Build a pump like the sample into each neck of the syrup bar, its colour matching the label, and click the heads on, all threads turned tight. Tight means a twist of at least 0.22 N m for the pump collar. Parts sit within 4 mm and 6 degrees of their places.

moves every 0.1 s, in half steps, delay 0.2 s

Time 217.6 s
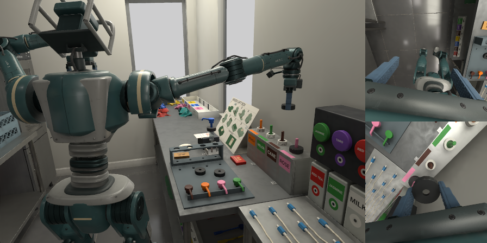C516 R610560501500600500541500591051e543515468 L379528539499600500600500491110e310484515

hold
hold
hold
hold
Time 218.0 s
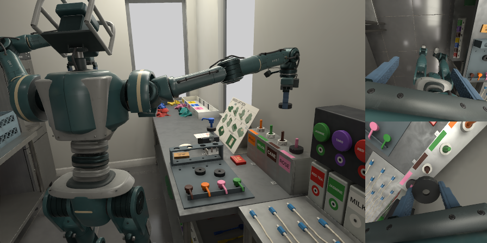C516 R609560503500600500541500591051e542515472 L379527541499600500600501491110e309484519

hold
hold
hold
R501516502
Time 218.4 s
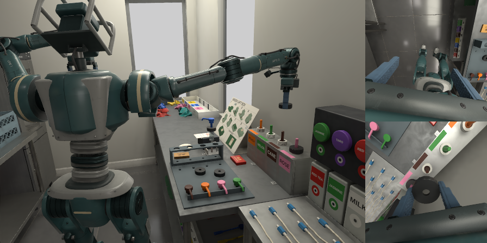C516 R609560504500600500541500591051e542515471 L379527542499600500600501491110e309484519

R501536502
R500556500
R501566502
R499560503
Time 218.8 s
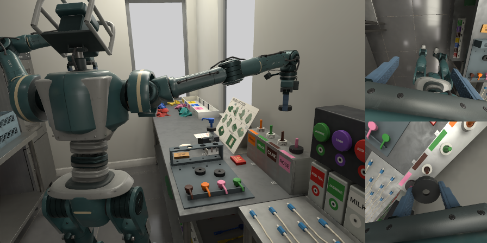C516 R609564504500600500541500591051e542517470 L379527542499600500600501491110e309484519

R500542500
R500520500
hold
hold
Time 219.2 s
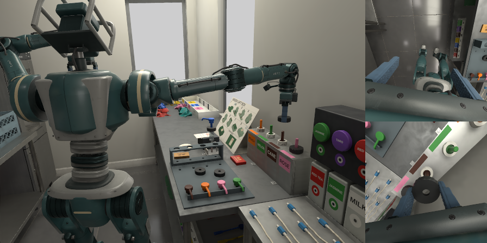C516 R609576504500600500541500591051e544523467 L379527542499600500600501491110e309484519

R501520502
R501540504
R501550504
R501552504
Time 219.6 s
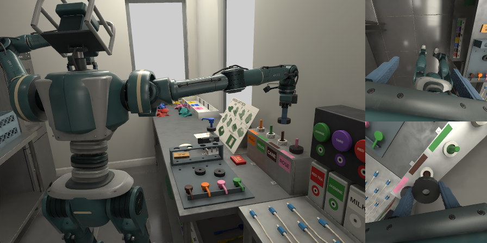C516 R609578504500600500541500591051e544524467 L379527542499600500600501491110e309484519

R503552501
R503550501
R501546502
R500538500
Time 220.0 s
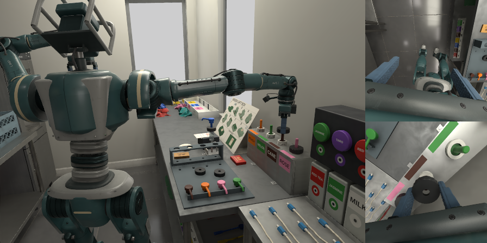C516 R609590505500600500541500591051e544526469 L379527542499600500600501491110e309484519

R502520499
R502506499
hold
hold
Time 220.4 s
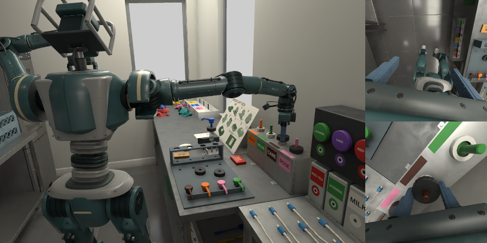C516 R609598505500600500541500591051e544528472 L379527542499600500600501491110e309484519

R500500500
R500502500
R498504501
R498506501
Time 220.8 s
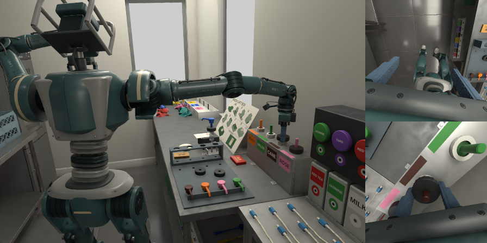C516 R609598505500600500541500591051e544528472 L379527542499600500600501491110e309484519

R500508500
R502506499
hold
R501500502
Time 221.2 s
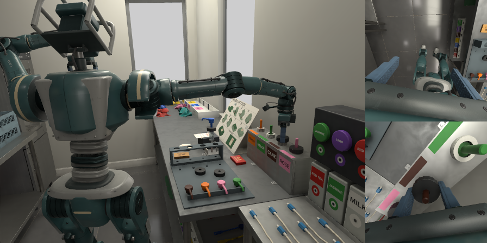C516 R609599505500600500541500591051e544528472 L379527542499600500600501491110e309484519

hold
hold
R501502502
hold
hold
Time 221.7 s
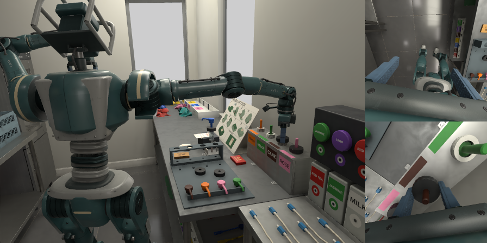C516 R609600505499600500541500591051e544528473 L379527542499600500600501491110e309484519

R501502502
hold
R501504502
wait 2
R503504501500544500500
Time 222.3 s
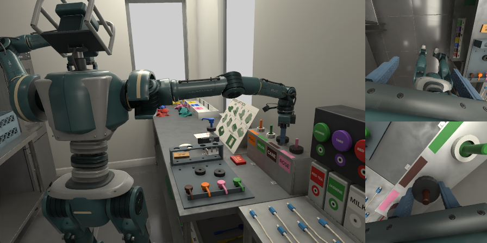C516 R609600505500600500541500591051e544528473 L379527542499600500600500491110e309484519

R503504501500588500500
R501504502499604498500
R501504502499604498500
R501504502500606500500
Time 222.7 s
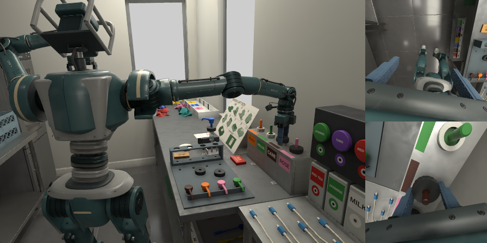C516 R609600505500600500574500567051e544528473 L379527542500600500600500491110e309484519

R501504502500606500500
R501504502500606500500
R501504502500606500500
R501504502500608500500
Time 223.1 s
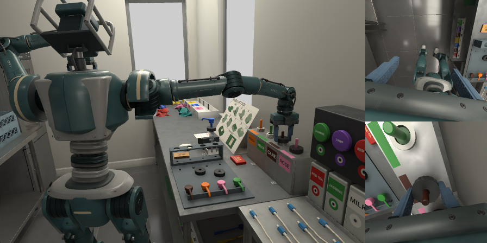C516 R609600505500600500600500494051e544528472 L379527542500600500600500491110e309484519

R501504502500606500500
R501504502500606500500e498492507
R501504502500604500500
R501504502500606500500
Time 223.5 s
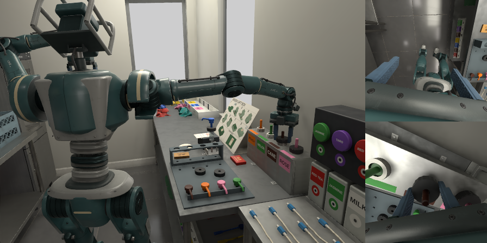C516 R609600505500600500565500424051e544527472 L379527542500600500600500491110e309484519

R501504502500608500500
R501504502500606500500
R501504502500606500500
R501504502500606500500
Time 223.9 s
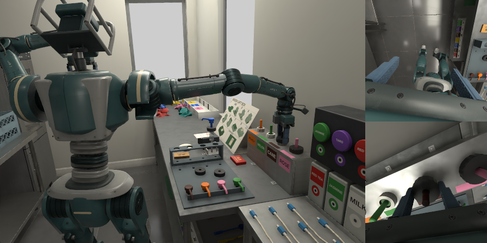C516 R609600505500600500491500400051e543526473 L379527542499600500600500491110e309484519

R501504502500604500500e500494511
R501504502500606500500
R501504502500606500500
R501504502500606500500
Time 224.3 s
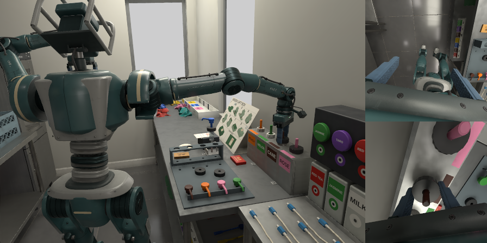C516 R609600505500600500423500436051e543525475 L379527542499600500600501491110e309484519

R501504502500606500500e502506499
R501504502500604500500
R501504502500598500500
R501504502500562500500
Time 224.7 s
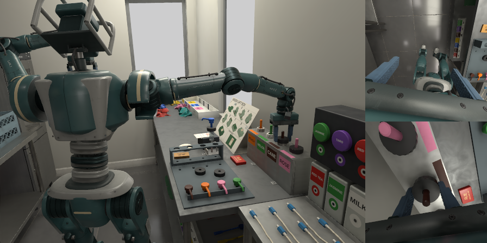C516 R609601505500600500401500510051e543525475 L379527542499600500600500491110e309484519

R501504502502522499500
hold
hold
R500502500
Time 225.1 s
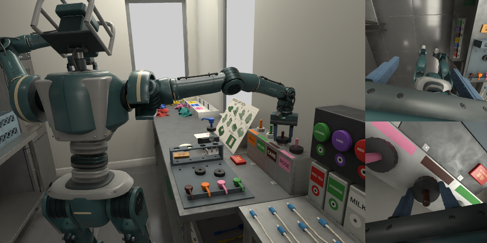C516 R609601505500600500411500546051e543525475 L379527542499600500600501491110e309484519

hold
hold
hold
R500500500
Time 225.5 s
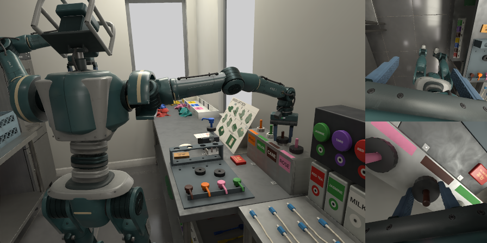C516 R609601505501600500411500546051e543525475 L379527542499600500600501491110e309484519

hold
hold
hold
R500500500500500500513
hold
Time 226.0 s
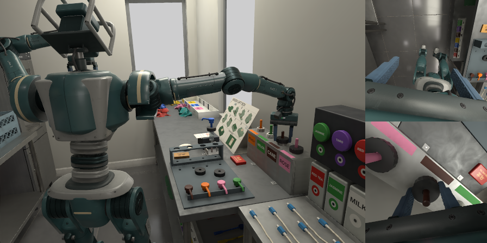C516 R609601505500600500411500546051e543525475 L379527542499600500600501491110e309484519

hold
hold
hold
R500502500500472500500
R500502500500428500500
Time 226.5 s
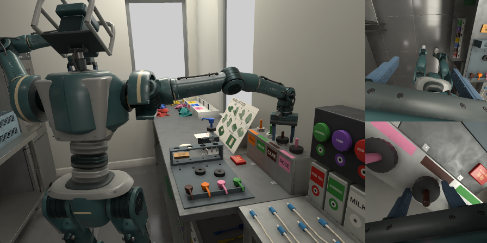C516 R609601505500600500411500546064e543525475 L379527542499600500600501491110e309484519

R500502500500400500500
R500502500500392500500
R499502498500392500500
R499500498500394500500
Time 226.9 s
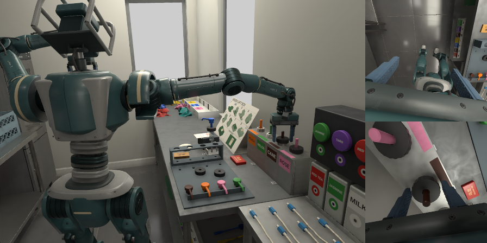C516 R609601505500600500400500502064e543526474 L379527542499600500600501491110e309484519

R499500498500392500500
R499500498500392500500
R498500501500392500500
R498500501500392500500
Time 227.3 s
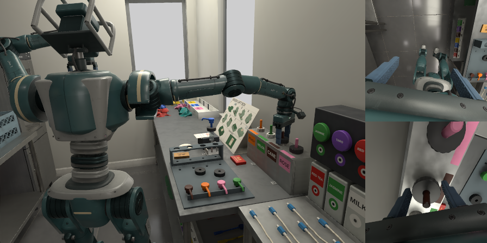C516 R609601505500600500430500428064e544527473 L379527542499600500600501491110e309484519

R500500500500392500500
R502502499500392500500
R500500500499392498500
R500500500499390498500
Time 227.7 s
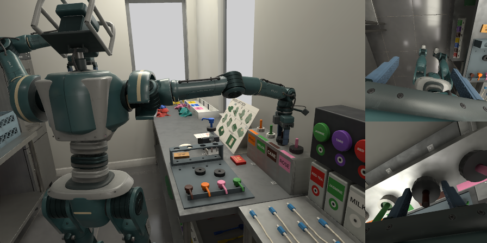C516 R609601505500600500505500400064e544528472 L379527542499600500600501491110e309484519

R500500500500392500500
R500500500500392500500
R500500500500394500500
R500500500500392500500
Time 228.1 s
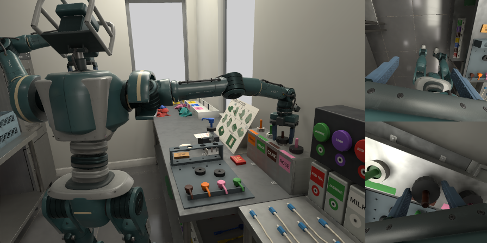C516 R609601505500600500577500436064e544529471 L379527542499600500600501491110e309484519

R500500500500392500500
R499500498500392500500
R499500498500392500500
R500500500500392500500
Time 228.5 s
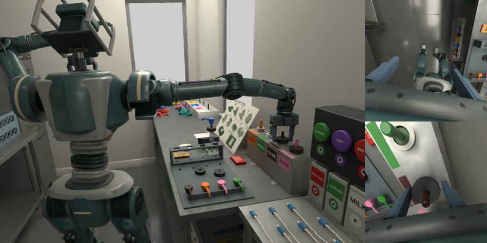C516 R609601505500600500599500512064e544529471 L379527542499600500600501491110e309484519

R500500500500392500500
R501500502500392500500
R502500499500422500500
R500500500500466500500
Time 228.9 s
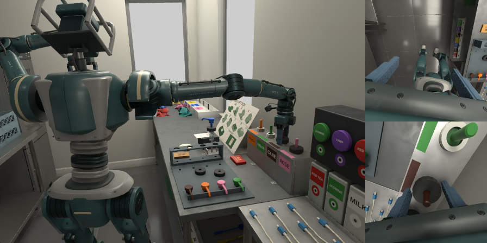C516 R609601505500600500558500581064e544530470 L379527542499600500600501491110e309484519

R500500500502492499500
hold
hold
R501500502500500500485
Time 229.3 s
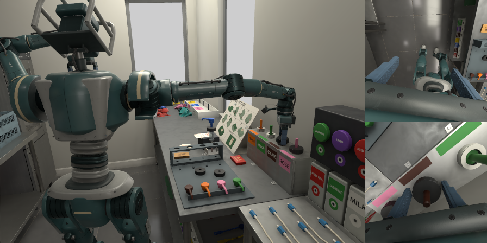C516 R609601505500600500526500597064e544530470 L379527542499600500600501491110e309484519

hold
hold
hold
hold
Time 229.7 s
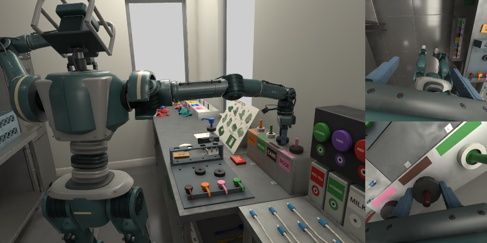C516 R609601505500600500526500597053e544530470 L379527542499600500600501491110e309484519

R499500498498530501496
R499500498498574501500
R499500498500600500500
R499500498498608501500
